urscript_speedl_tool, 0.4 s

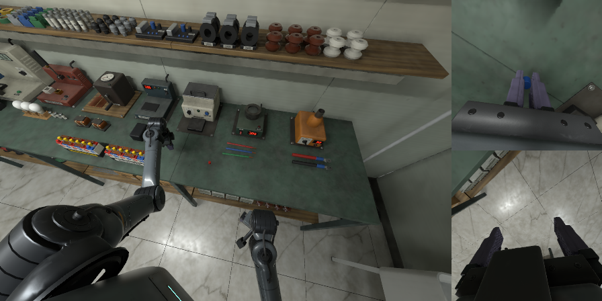R 116 726 46, 0 100 0, 80 0 -60, 94. L -336 782 487, 0 100 0, -25 0 97, 15. Base. Camera 1748, 0 86 51, 100 0 0

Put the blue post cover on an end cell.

speedl(in_tool([0.000, 0.000, 0.000, 0.00, 0.00, 0.00]), a=5) # right
rq_move(0) # right
speedl(in_tool([0.215, -0.043, -0.105, -0.01, -0.01, -1.36]), a=5) # left
rq_move(255) # left
set_base([0.000, 0.000, 0.000])
